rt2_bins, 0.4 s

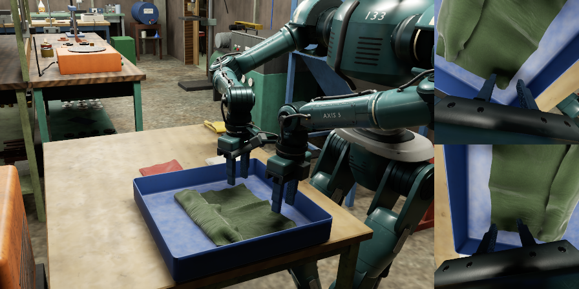R 419 -38 61, -2 0 -100, 93 36 -2, 41. L 390 123 59, 5 -1 -100, -94 -34 -4, 44. Base. Camera 891 757 518, -43 -83 -37, -89 45 2

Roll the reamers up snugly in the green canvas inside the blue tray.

0 111 115 126 127 125 71 159 131 143 127 131 134 70 152 128 128 128
